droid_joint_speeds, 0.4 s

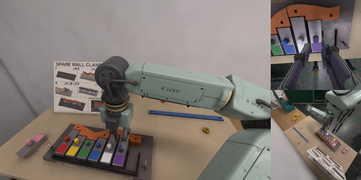R joints 43 113 -56 132 -49 96 96, 451 156 125, -3 1 -100, 5 -100 -1, 25. Torso joints 581. Base. Camera 241 28 481, 80 27 -54, 32 -95 0

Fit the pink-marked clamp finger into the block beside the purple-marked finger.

[0.01, 0.00, 0.00, 0.00, 0.00, 0.00, 0.00, 0.80, 0.000, 0.008, -0.055, 0.005]
